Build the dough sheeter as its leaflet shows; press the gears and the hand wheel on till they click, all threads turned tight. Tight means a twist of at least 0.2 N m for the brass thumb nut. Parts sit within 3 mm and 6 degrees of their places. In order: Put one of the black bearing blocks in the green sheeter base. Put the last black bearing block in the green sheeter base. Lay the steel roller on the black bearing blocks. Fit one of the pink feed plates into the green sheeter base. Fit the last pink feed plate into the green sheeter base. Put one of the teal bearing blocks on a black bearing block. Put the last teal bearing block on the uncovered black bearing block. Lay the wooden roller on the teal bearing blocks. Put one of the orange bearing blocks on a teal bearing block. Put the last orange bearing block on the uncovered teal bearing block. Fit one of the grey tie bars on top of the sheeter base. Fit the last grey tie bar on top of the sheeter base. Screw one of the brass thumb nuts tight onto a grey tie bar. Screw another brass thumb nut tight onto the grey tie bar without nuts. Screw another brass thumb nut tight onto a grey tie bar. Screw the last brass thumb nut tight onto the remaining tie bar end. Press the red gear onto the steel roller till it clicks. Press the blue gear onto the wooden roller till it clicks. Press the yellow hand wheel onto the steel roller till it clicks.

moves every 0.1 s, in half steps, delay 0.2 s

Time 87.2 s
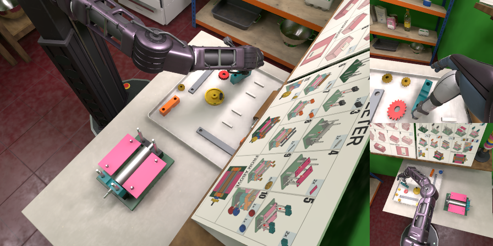C561 R549674408477590536585500553080t512489603i520589604m506589605r491534555l482533550e479612367

R499498503500500500500
hold
R499502503
R496524502
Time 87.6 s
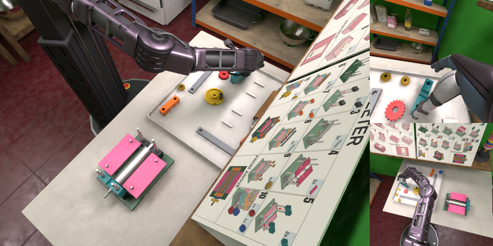C561 R549674408477590536585500553080t512489603i520589604m506589605r491534555l482533550e480612367

R495548503
R495560503
R496556502
R498536501
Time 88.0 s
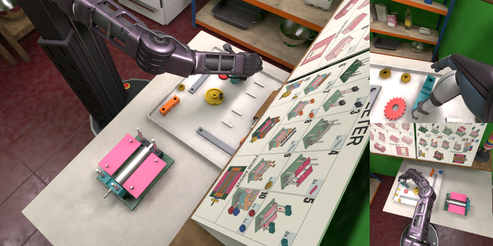C561 R549682408477590536585500553080t512489603i520589604m506589605r491534555l482533550e480618370

hold
hold
Rt500501500
hold
hold
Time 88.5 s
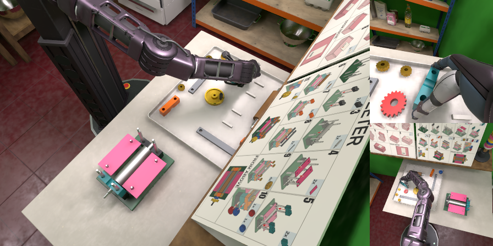C561 R549687408477590536585500553080t512489603i520589604m506589605r491534555l482533550e480621372

hold
R495498503t500502501i501500500
hold
hold
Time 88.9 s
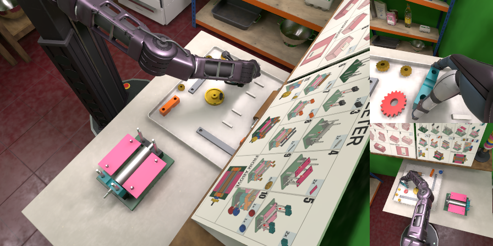C561 R549687408477590536585500553080t513489603i520590604m506589605r491534555l482533550e480621372

Ri500499500
hold
Ri500499501
Rt500505501i500497501m500495500
hold
Rt500499500i499500500m500495500
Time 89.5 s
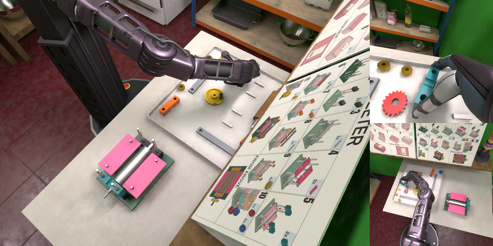C561 R548687408477590536585500553080t513490604i521589604m506589605r491534555l482533550e480621371

Rt500507502i499498501m500499500
Rt501515503i499496501m500497500r500500499l500500499
Rt501522504i500492502m500494501r500500497l500500498
R499488503t500521503i500490503m500491501
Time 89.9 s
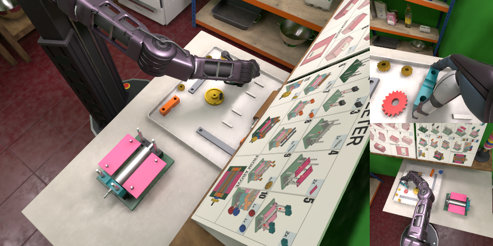C561 R548686408477590536585500553080t512490603i520588605m505586605r491534555l482533550e480621371

R499464503m500490501l501500498
R489444492500504500500t500518502i499489503r500500498l501501498e483456461
R470438475500512500500r500500498e465444437
R447444455500522500500e439440416
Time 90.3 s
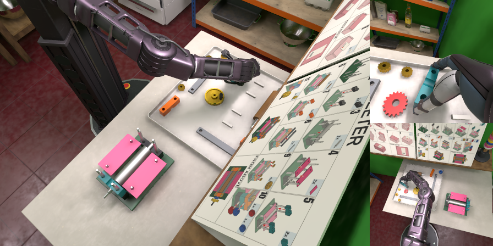C561 R548682408477590536585500553080t512494604i521588605m506587605r491534553l482533547e479617368

R428456439500530500500r500500498l500500498e419442410
R419464430500534500500e406444417
R413466426500536500500e400444426
R414468428500534500500r500501498l500500498e399448438
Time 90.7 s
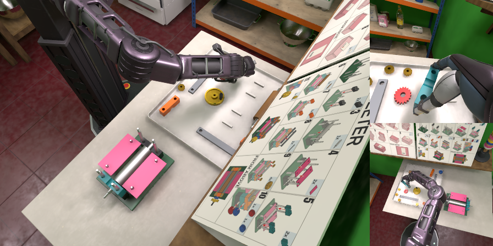C561 R538673398484591539593500538080t512494604i520588605m505587605r492534550l482534545e464605351

R415468430500534500500e392462446
R416468432503534501500e381484456
R415468430501536502500e371498467
R414468428501536502500r500501499l500501500
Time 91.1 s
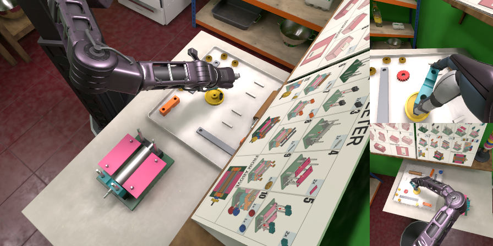C561 R519666381496591542599499511080t512494604i520588605m505587605r492535548l482534543e442597340

R414468428498536501500
R415468430498536501500
R416468427500536500500
R418470427501536502500
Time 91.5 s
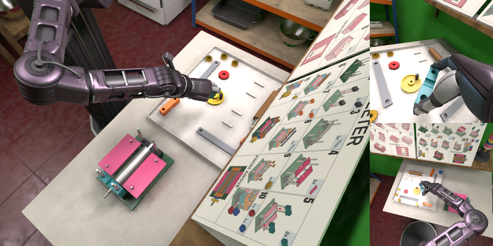C561 R503659366506591542599500486080t512494604i520588605m505587605r492536547l482535543e415599336

R419470428501536502500
R417468429498536501500e390528540
R417470429498534501500e399524544
R419470428500534500500e414520546
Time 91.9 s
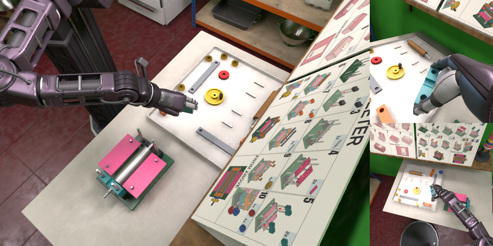C561 R488654353515590540593500464080t512494604i520588605m505587605r492536547l482535543e391605342

R419470430501534502500e424510546
R431480440501532502500e441508540
R450498457499522503500e460506528
R474508475498512501500
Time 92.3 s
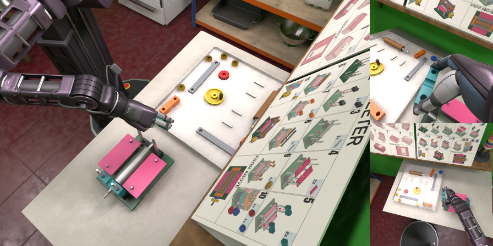C561 R470648337525590535581500441080t512494604i520588605m505587605r492536547l482535543e375608351

R490508489
R499504498500502500500
hold
hold
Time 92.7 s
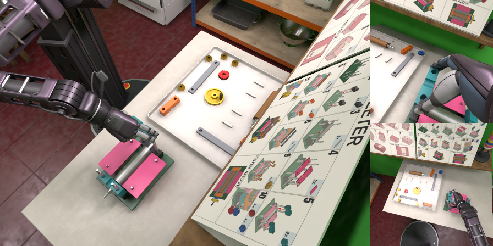C561 R467649334527591533577500436080t512494604i520588605m505587605r492536547l482535543e372608354

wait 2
R504498503
R505498502
hold
R504500503
hold
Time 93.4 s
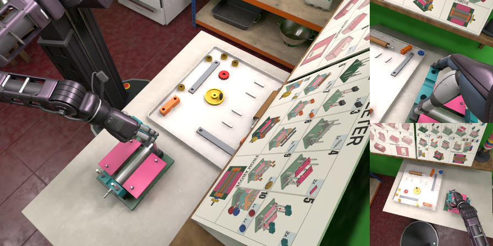C561 R467649334527591533577500436080t512494604i520588605m505587605r492536547l482535543e372608353

hold
R503506501502502499500
R503516501505504497500
R502520504
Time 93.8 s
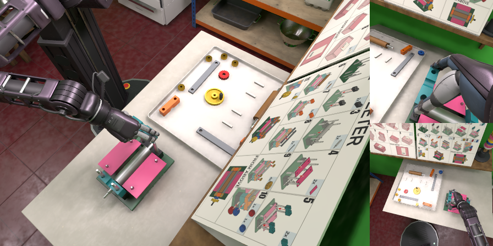C561 R467650334528590533577500436080t512494604i520588605m505587605r492536547l482535543e372608353

R502522504
R501530502
R501542502
R501556502e506518499
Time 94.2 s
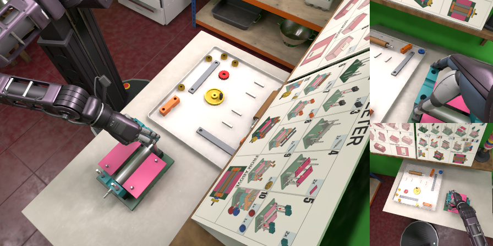C561 R467655334529589535576501435080t512494604i520588605m505587605r492536547l482535543e373609353

R502564504t501517503m499490501r500501499
R501566502
R501562502
R502552504
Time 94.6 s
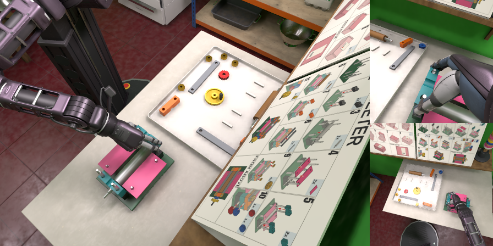C561 R467668334529589534576500435080t512493604i520588605m505587606r492536547l482535543e374612353

R502536504
R501520506
hold
hold
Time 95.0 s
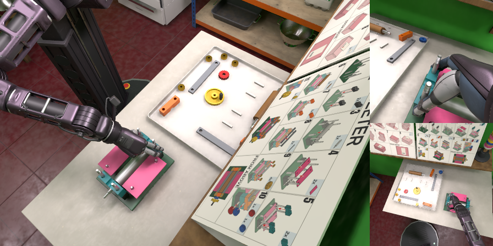C561 R467675333529589535576500435080t513493604i519588605m504586606r492536547l482535543e376613352

hold
Rt500509502i500495502m500495501
R502500504500500500500t500501500i500501500m500500501
Rt500498499m500502500
hold
Rt500499500
hold
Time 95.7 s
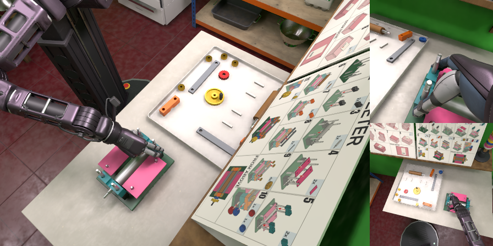C561 R467675333530589535576500435080t513491603i519589604m504588606r492536547l482535543e376613352

hold
hold
hold
hold
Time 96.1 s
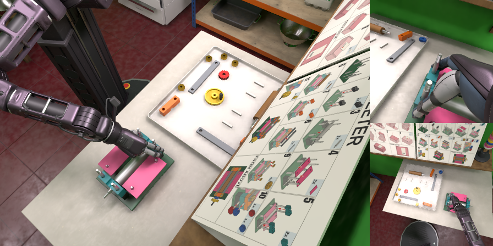C561 R467675333530589535576500435080t512490603i519589604m504589606r492536547l482535543e376613352

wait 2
R502488504e497504504
R501470506
R503448505i501499500
R500434504
R502430504e487482504
R502436504e491490504
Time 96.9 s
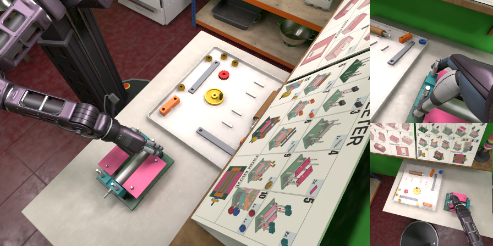C561 R467668334530589535576500434080t512490603i519588605m504589606r492536547l482535543e374612353

R502454504t500499500i501503499r500499501l500500501
R501478502i500504499l500499503
Rm501501500r500498505
Rr500499503l501499504
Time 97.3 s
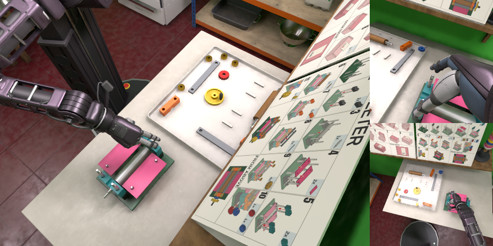C561 R467657334530589534576500435080t512490603i520586605m504589606r492536547l481535543e373610353

Rr500499506
R504496503t500509501i500495501m500495499r500499505l501499504
R511480504t500516501i500489501m500488499
R525468510498500501500t500515501i500487501
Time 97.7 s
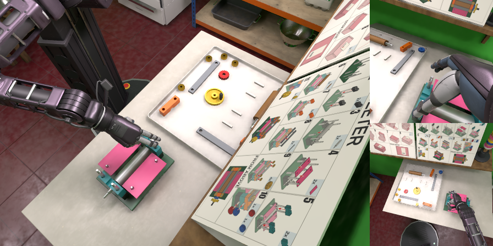C561 R467657334529589535576500435080t513490603i520589604m505589606r492534553l482533548e373610353

R555482522497500504500t500512500i500489500m500488500
R585506534495500504500t500506500i500491500e575496453
R606520540495498504500t500504500i500497500e594496446
R612520543495498503500i500497500m500495500
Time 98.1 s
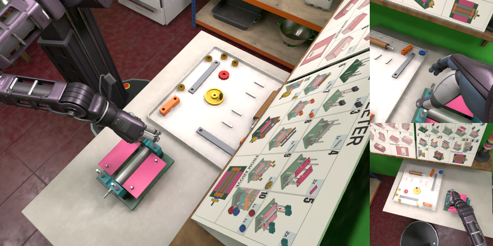C561 R477654337528590533576501435053t513508605i519573606m505574605r492533555l482533550e380608348

R609520541495500503500t500505500i500501500m500499500
R607520542493500503500t500501500i500498500m500498500
R608522543495500504500t500506500m500497500l500500499
R609520545495500504500t500498500m500499500l500501500
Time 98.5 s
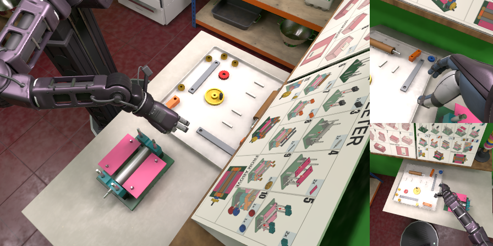C561 R496658344526592531576500435047t513511605i519571606m505571605r492533555l482533550e404603338

R608520543495500504500l500501500
R608520543495498503500l500500501e637484512
R608522543495498503500e627498523
R608522543495500503500
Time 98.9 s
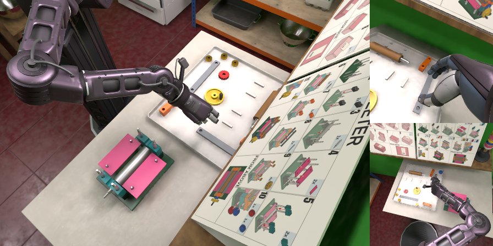C561 R518662352522594528577501436046t513511605i519569606m505569605r492533555l482533550e433596337

R608518543495500503500
R608520543495500503500
R605520542495500503500
R607520542495498503500e607510575
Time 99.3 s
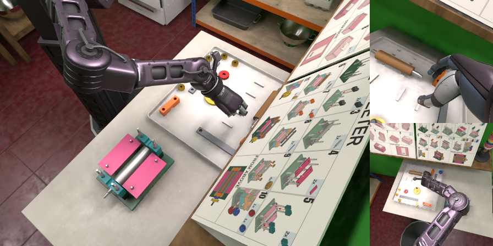C561 R542667362519595524577500437047t513510605i519569606m505570605r492533555l482533551e457597346

R606518540495498503500
R601520538495500503500
R572532530495500503500
R539540517
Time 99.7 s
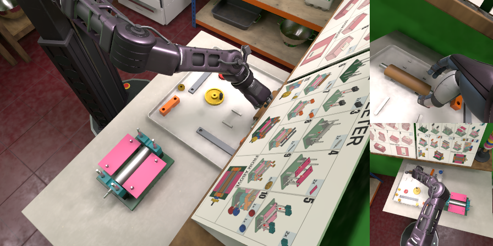C561 R561671369517596522578501438047t513510605i519569606m505570605r492533555l482533551e477600362

R513528505
R502510499
hold
hold
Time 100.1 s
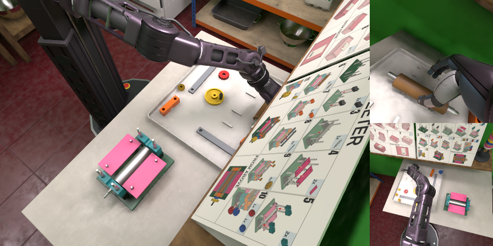C561 R568678372516597520578500438047t513510605i519569606m505570605r492533555l482533551e482606369

hold
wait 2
R496498500
hold
hold
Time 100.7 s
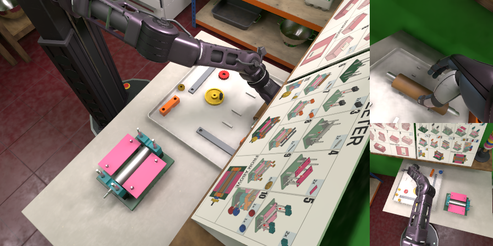C561 R568678371516597520578500437047t513510605i519569606m505570605r492533555l482533551e482606369

hold
R497524504
R497548504
R497562504
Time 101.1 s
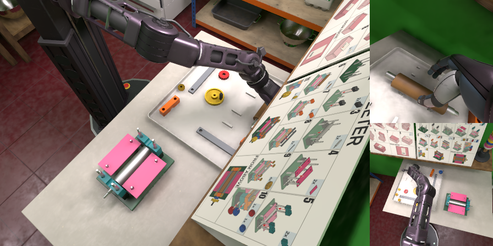C561 R568679371516597520578500437047t513510605i519569606m505570605r492533555l482533551e482607369

R496554502
R497534504
hold
hold
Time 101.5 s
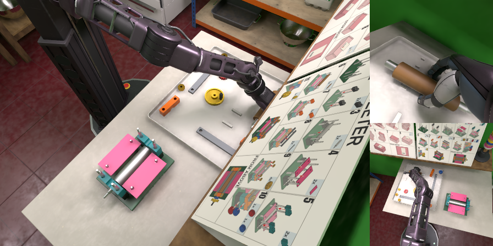C561 R568690372516597520578500437047t513510605i519569606m505570605r492533555l482533551e483615373

hold
R498498501t500505500i500496500m500495500
hold
Rt500505500i500495500m500495500
Rt500504500i500495500m500495500
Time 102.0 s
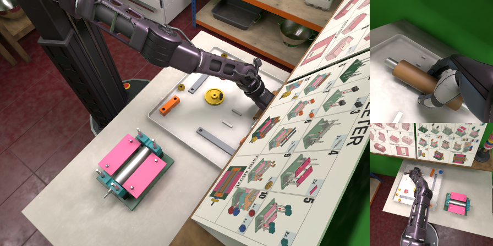C561 R568690372516597520578500437041t513513605i519567606m505566605r492533555l482533551e483615374

Rt500504500i500494500m500495500
Rt500504500i500494500m500495500
Rt500504500i500498500m501500500
Rt500505499i500496499m500498499l500500499
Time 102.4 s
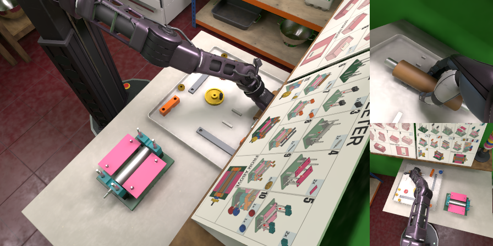C561 R568690372516597520578500437032t513517605i520561606m505562605r492533555l482533550e483615374

Rt501512497i500493498m500495498r500500498l500500498
Rt501517496i499490498m499491498l501500498
R499484503t501516496r500500497l501500498
R499460503t501516496i499490498m500491498l501500498e499466485
R485440496r500500498
R458432487m500492497r500500498l500500498
R429436477
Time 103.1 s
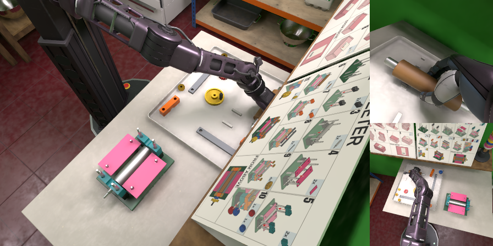C561 R568686372516597520578500438030t513518604i520561606m505561605r492533552l483533548e482609370

R407442469502500499500t502517496r500500498l500500498
R398452467
R395454466r500500498l500501498e405464424
R392456466
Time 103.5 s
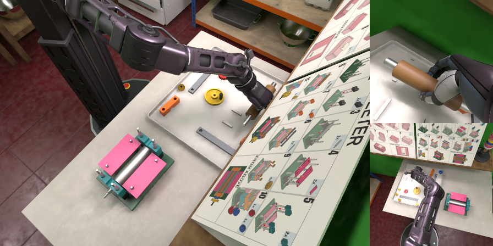C561 R554674366517597520578500437030t513517604i520560606m505560605r492533550l482533546e468599353

R392456466
R394458465r500501499l500501499
R394456465
R393456463
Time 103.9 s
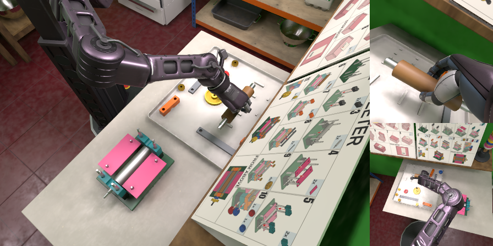C561 R533666359517596520578500437030t513517604i520560606m505560605r492533549l482534544e447595341

R393454463
R393456463r499501499
R394456465
R394458465
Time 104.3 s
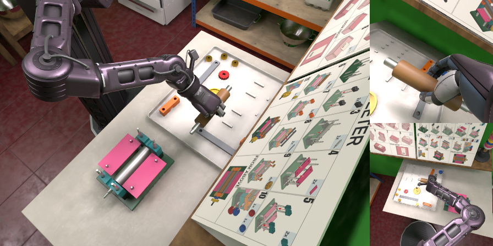C561 R512657351517596521578500437030t513517604i520560606m505560605r492534548l482535543e420597336

R395458462498502501500
R395464458e380540536
R395472453
R398484445
